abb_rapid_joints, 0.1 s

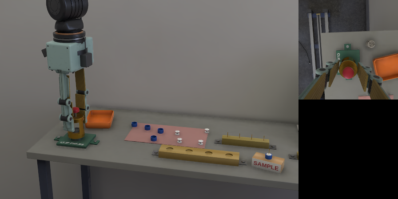R joints 27 53 88 0 39 -17, 812 -401 73, 0 0 -100, -17 -99 0, 57. Torso joints 151. Camera 331 643 544, 22 -91 -34, -97 -23 0
MoveAbsJ [27.1,53.4,87.8,-0.1,38.8,-17.2], vmax, fine, tool0;
g_MoveTo 57.1;
Set_torso [150.6];

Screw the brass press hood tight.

MoveAbsJ [27.1,53.4,87.8,-0.1,38.7,-37.2], vmax, fine, tool0;
